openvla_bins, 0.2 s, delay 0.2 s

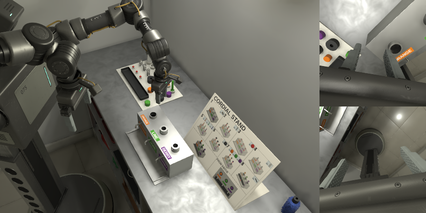R -248 21 897, 0 69 72, -21 70 -68, 110. L 8 -42 1397, 0 70 72, -50 62 -60, 48. Base. Camera 1171, 0 -69 -72

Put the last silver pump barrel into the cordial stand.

128 128 128 128 128 128 255 123 102 157 127 120 119 111 128 128 128
